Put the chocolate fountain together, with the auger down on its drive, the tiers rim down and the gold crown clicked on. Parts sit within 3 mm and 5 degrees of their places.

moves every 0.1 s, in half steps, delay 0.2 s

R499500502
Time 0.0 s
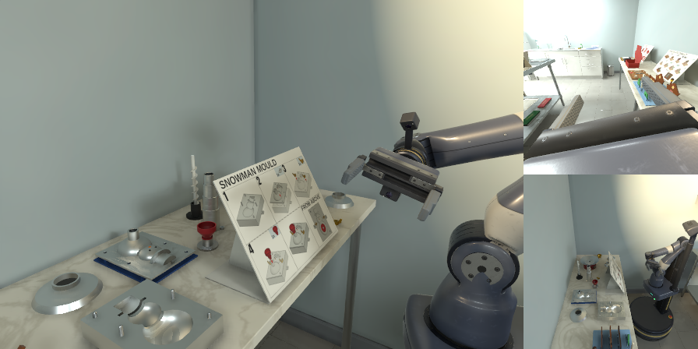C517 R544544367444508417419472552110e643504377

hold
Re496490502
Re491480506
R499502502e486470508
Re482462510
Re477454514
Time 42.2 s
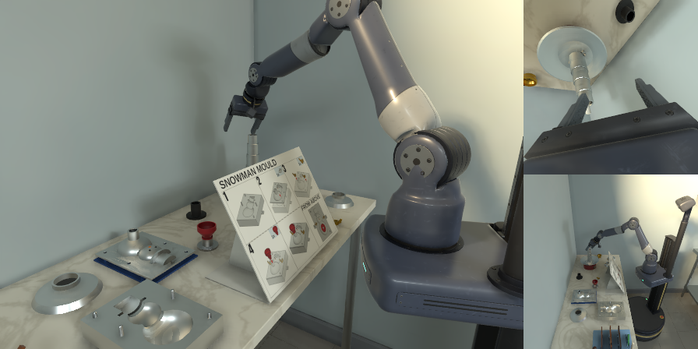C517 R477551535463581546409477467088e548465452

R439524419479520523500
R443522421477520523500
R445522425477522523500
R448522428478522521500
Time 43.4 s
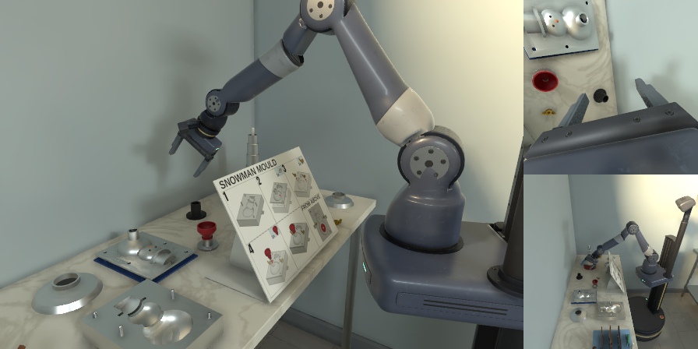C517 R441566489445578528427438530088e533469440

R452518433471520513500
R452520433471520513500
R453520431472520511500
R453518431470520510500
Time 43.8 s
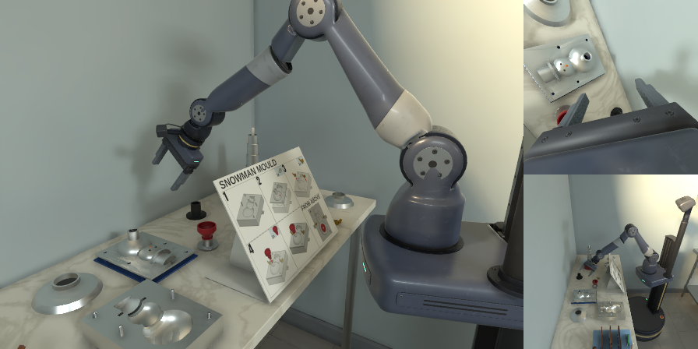C517 R429571472440577521443441556088e525474435

R451518430470520510500
R450520428470520510500
R450520428470520507500
R449520427470520507500
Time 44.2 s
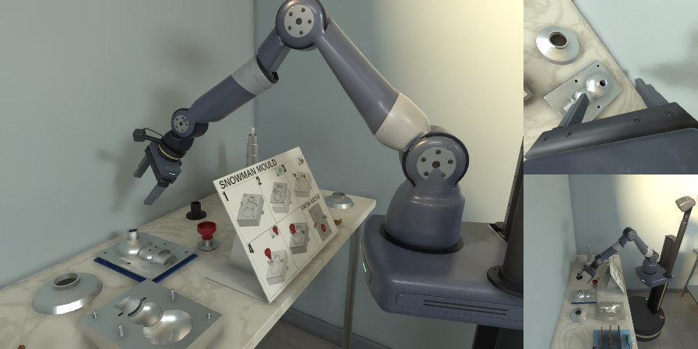C517 R418576457437577514457451576088e518479431

R448522424470520507500
R446524420469520505500
R442526418467520504500
R441536420469518505500
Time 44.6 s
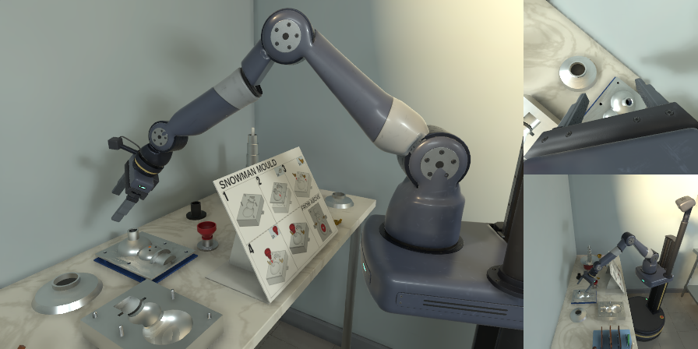C517 R406581441435576506473469591088e510487425

R442548425470518503500
R449564446473520502500
R459576468477518503500
R473570486486512501500
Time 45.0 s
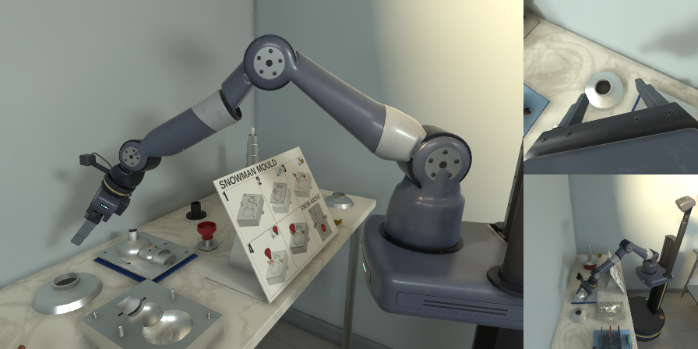C517 R393590424434575499487491599088e501502419

R484552495493506500500
R493526500
hold
R503498502
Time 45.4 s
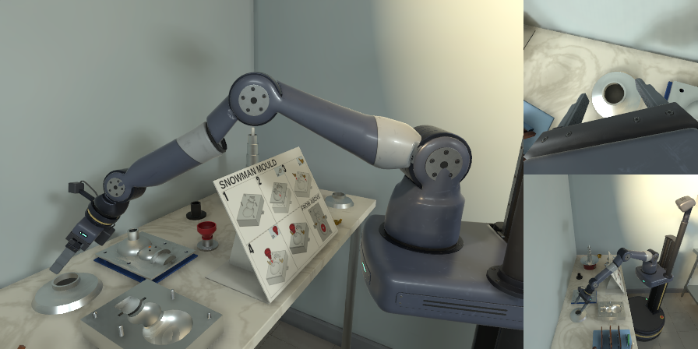C517 R387604421434575497495500600088e497514419

hold
R502500501499500502490
R500512500
R498528499
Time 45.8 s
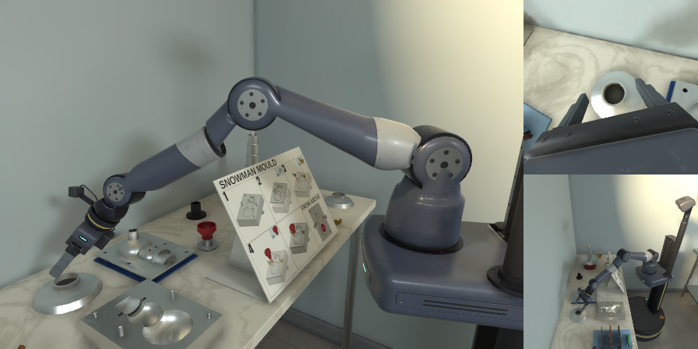C517 R387604421433575497495500600088e497514419

R494540499
R491540499
R491536499
R493528500
